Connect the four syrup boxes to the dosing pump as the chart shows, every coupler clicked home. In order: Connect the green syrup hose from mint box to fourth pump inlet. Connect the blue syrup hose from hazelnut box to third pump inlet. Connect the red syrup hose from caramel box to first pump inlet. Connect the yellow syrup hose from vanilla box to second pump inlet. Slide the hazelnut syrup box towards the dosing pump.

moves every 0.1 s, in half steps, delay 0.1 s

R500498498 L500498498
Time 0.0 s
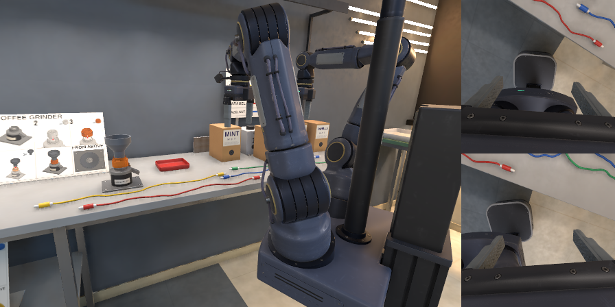C515 R576534514500600500562500578110e627475454 L508534463500600500562500578110e516474385

B501497497
B503488489
R504500500 L504500500 B505476479
R506502504 L506500504 B507464469
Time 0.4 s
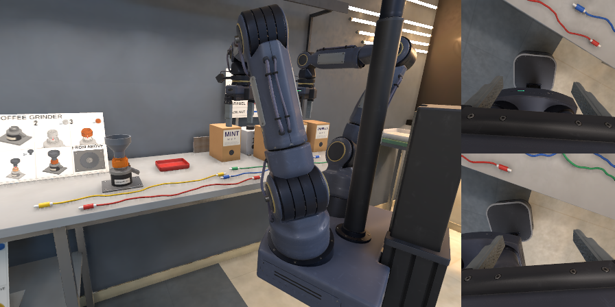C515 R580533516500600500564500577110e629475456 L511534467500600500564500577110e516474388

B509454460
B510446452
B510442448
B511439445
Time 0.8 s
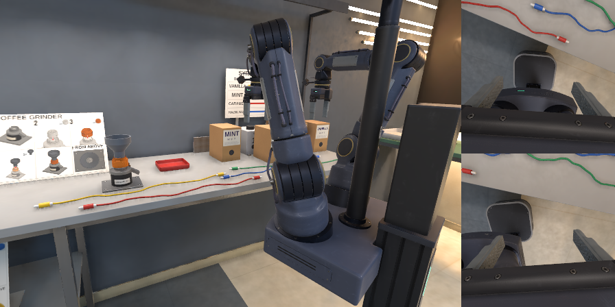C515 R605534535500600500573500568110e644475467 L530534495500600500573500568110e525474413

B511437444
B511440447
B510444450
B509450455
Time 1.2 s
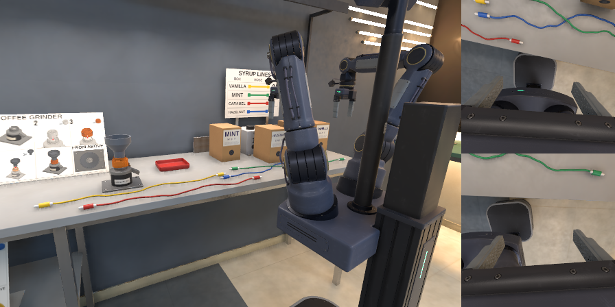C515 R641534553500600500584500555110e668475479 L561534526500600500584500555110e541474445

B508459464
B506470473
B504481483
B502493493
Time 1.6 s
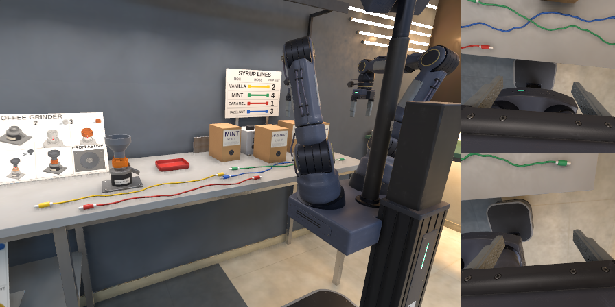C515 R664534560500600500589500546110e685475485 L581534542500600499589501546110e555474466

hold
hold
hold
hold
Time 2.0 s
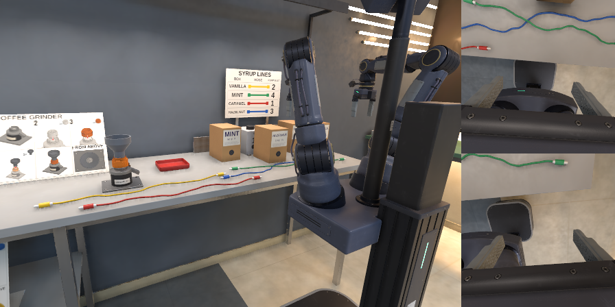C515 R664534560500600500589500546110e687475485 L581534542500600500589500546110e556474468

hold
hold
R500500498500500500495 L498500496500500500495
R500504502502504500500 L492504498500498502500
R500510506504510498489 L484510499502494502489
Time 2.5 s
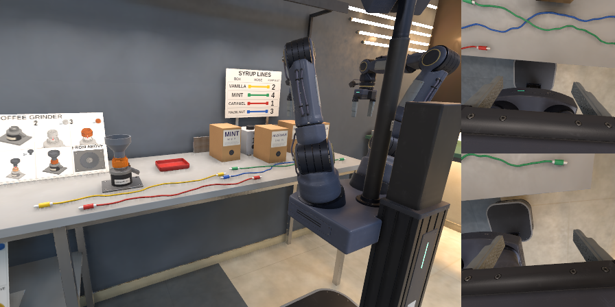C515 R665534561500600500589500546110e687475485 L582534542500600500589500546110e557474468

R499518512506518498500 L472518499504488504500
R499526518508524498484 L460526500504484506495
R501532524508528496500 L450532502504482508500
R501536528510532496490 L446536502506478510495
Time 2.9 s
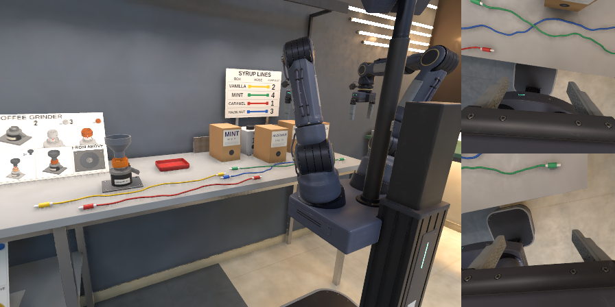C515 R665538564502600504594497534099e686475487 L576538543497600501585502553094e555474467

R499538528512534495500 L444538503506478510500
R501538528512534495495 L444536501504478508494
R501538528512534495500 L442536501504478508500
R501536528512534495494 L444536501506478510495
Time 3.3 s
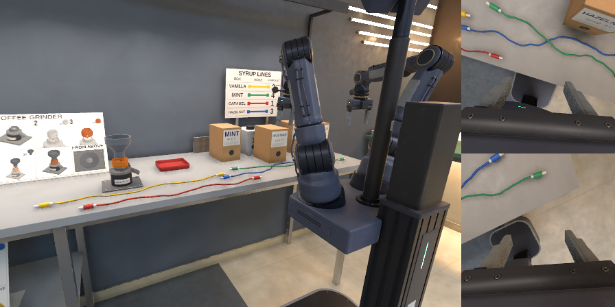C515 R665546570507599510599492509084e686474492 L564546544490599504575505566083e554474466

R501536528510534498500 L446538500506478510500
R501536528510534498495 L444538501506478510495
R501536526512534495500 L444536501506480510500
R501538526512534495495 L444536501506480510495
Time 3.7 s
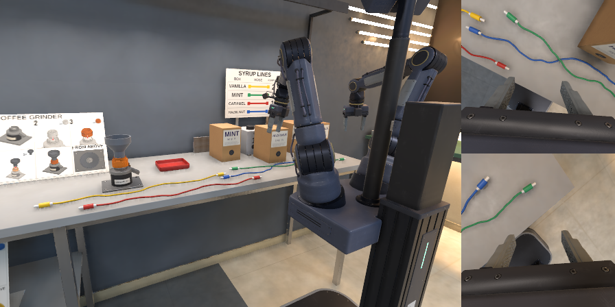C515 R665555577513598514598490483073e686475499 L552555544482598506562507578073e553475466

R501536526512532495500 L446536500504478508500
R501536526510534496495 L446536500504478508494
R501536528510534496500 L444536501506478510500
R503538528512534495494 L444536501506478510495
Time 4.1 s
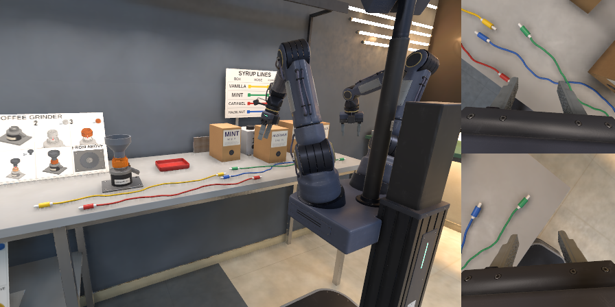C515 R666563583521596518590488457063e687476509 L540563545475597506549507587062e552476469

R503536526512534495500 L446536500506480510500
R501536524512534495495 L444536501506480510495
R501536526512534495500 L444536499504478508500
R501536526510532496495 L446536498504478508494
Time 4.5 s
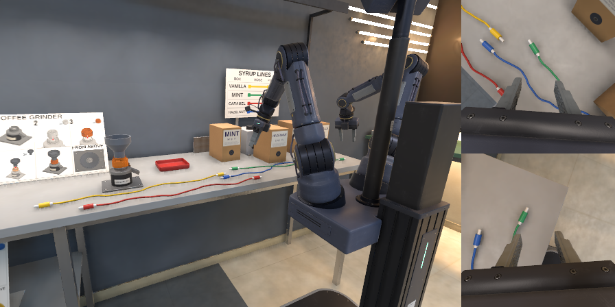C515 R666572590529594519575490435052e686479521 L527571546467594506533506594052e552477474

R503536526510534496500 L446536500506480510500
R503538526512534495494 L444536501506478510495
R501536526512534495500 L444536501506478510500
R501534524510532496500 L446536500506480510500
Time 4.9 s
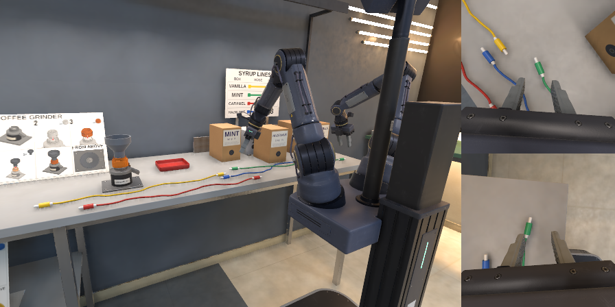C515 R667579595536592518558493419041e684484533 L517579546461592503519504598041e552480482

R503532522510530498500e490528546 L450532498504480508500
R501530518510528498500 L456528498504482508500
R501520512506520498500 L470520499504488506500
R500512508504512498500 L480512497502492504500
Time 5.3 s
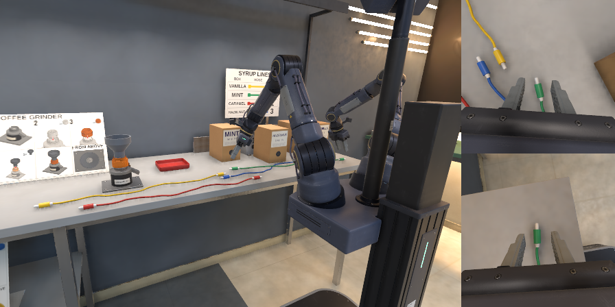C515 R667588601543589514535498406041e681490543 L504587547455589500502501600041e551485490

R500504502 L490504498
R500500498502502500500
hold
hold
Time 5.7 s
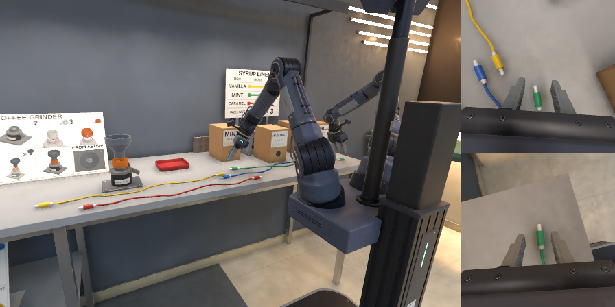C515 R667590603545588513529500404041e680491545 L501589547453588499498500600041e551486492

hold
hold
hold
R500496496 L502498496
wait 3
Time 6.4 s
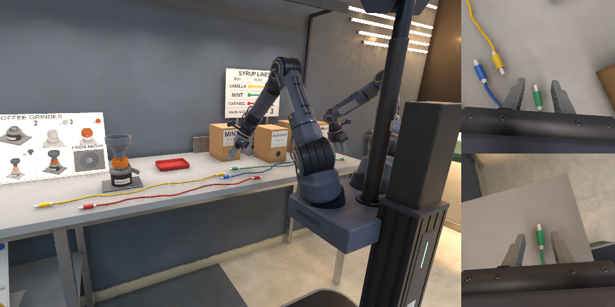C515 R667590602545588514529500404041e680491545 L502589546453588499498500600041e551486492

R500506498500498500500 L504504498500494502500
R500516496 L512510499500486506500
R502528494500498500500 L520516501499478512500
R502534494500496500500 L526522501499472514500
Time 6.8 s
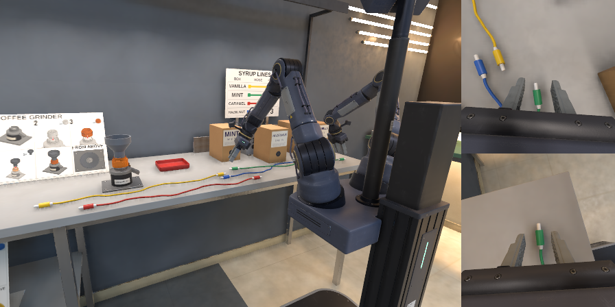C515 R667592602545588514530500405041e680491546 L503591547451587495491500600041e553487494

R502532496500496500500 L526526501499472512500
R500528496 L520530499498478510500
R500522496 L510532498500488506500
R500518496 L502532498
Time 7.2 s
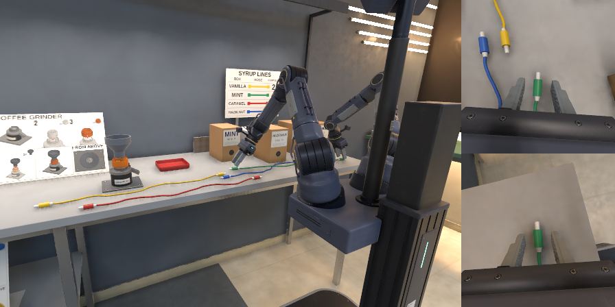C515 R667599602545588515532500405041e679494549 L508597547445582485473500596041e562493504

R500512498 L500526496
R498508498 L500516498
L500508498
hold
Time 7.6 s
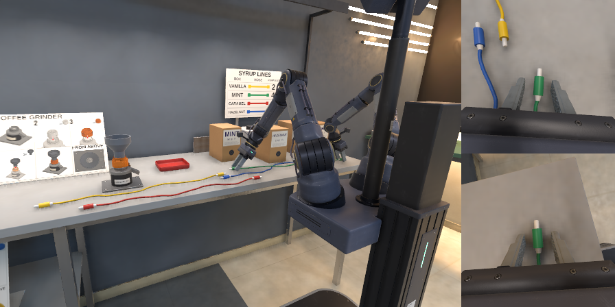C515 R667602602545588515532500405041e678495551 L508602547445582484472500596041e563496507

hold
R500498498500500500460 L500498496500500500460
hold
hold
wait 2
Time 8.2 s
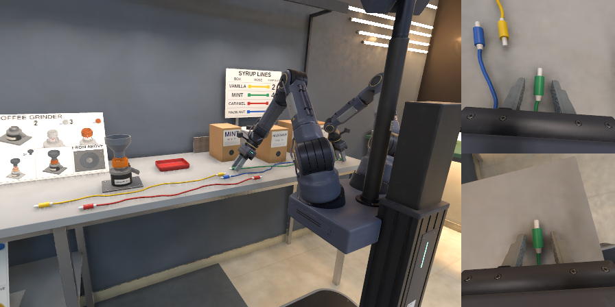C515 R667602602545588515532500405032e678495551 L508602547445582484472500596039e563496508

hold
hold
hold
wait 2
R500484496 L500490498
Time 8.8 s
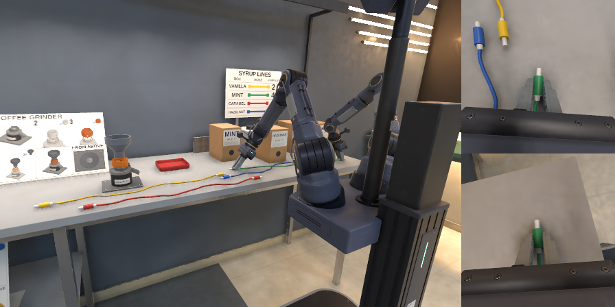C515 R667602602545588515532500405014e678495551 L508602547445582484473500596015e563496508

R500468496 L500478498
R496450498500496500500 L500460498
R490442502500492500500 L498448498500502500500
R478448505500486498500e505486480 L498448502500506500500
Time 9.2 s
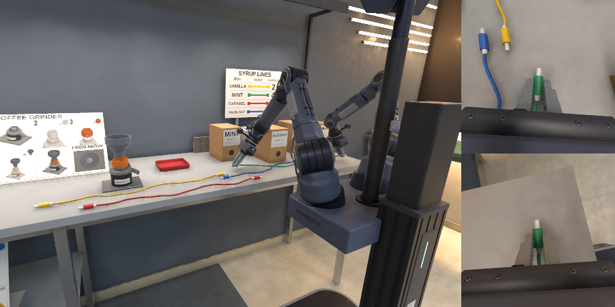C515 R667595602544588516534500406014e679492547 L508596547445582485473500596015e563494505

R468460507500478498500e502492490 L500454506500510500500
R460476512500470498500 L500468510500516500500
R451486516500464500500 L499478514500520500500
R449492514500464500500 L499486514500524500500
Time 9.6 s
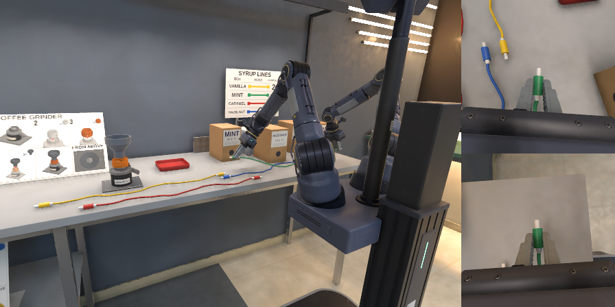C515 R661587604542588522548499412014e679490544 L508588549444582489480500598015e563489499

R449492514500464498500 L501488516500526500500
R449492514500464498500 L501488516500526500500
R449492514500464500500 L501488516500526500500
R451492514500464500500 L501488516502524500500
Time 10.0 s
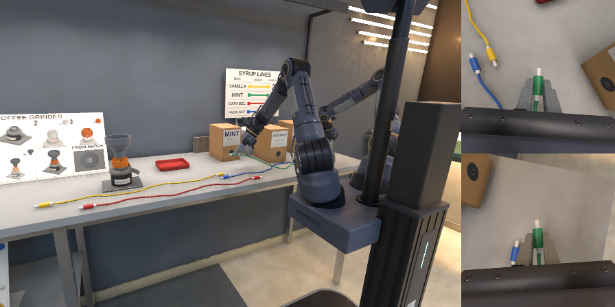C515 R648586608535588533572498431014e677490545 L508585553443582500501500600015e562486496

R447490514500462500500 L503488518502524500500
R447490512500464500500 L501490518500526500500
R448492512500464498500 L501490516500526500500
R448492512500464498500 L501488514500526500500
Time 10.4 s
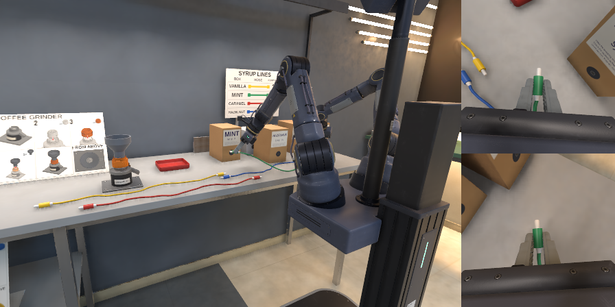C515 R637584612524588541589497454014e675491546 L509583558444582512521500598015e560485493

R448492512500464500500e499512514 L503488516500524500500
R448492512500464500500 L503488516500526500500
R449492514500464500500 L503490516500526500500
R447492512500464500500 L503488516502526500500
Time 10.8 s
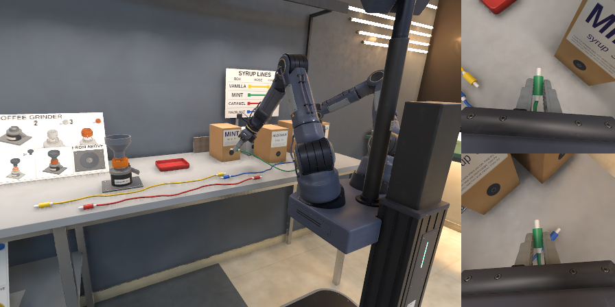C515 R626583615513588546598496479014e674493549 L509581561447582522539500592015e557483490

R448492510500464498500 L503488516502526500500
R448492510500462498500 L503488516500524500500
R448492512500464500500 L503488516500524500500
R448492512500464500500 L503488516500526500500
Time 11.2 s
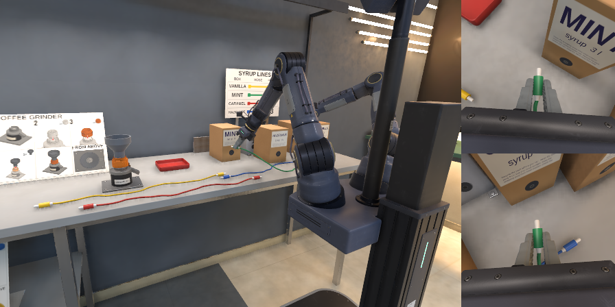C515 R614582618501588548600495507014e673495551 L510578565452582532556500583015e554482487

R448492510500464498500 L503488514500526500500
R448490510500464498500 L503488514500526500500
R447490512500466500500 L503490514500526500500
R443486521502472500500e483530529 L505488516502524498500
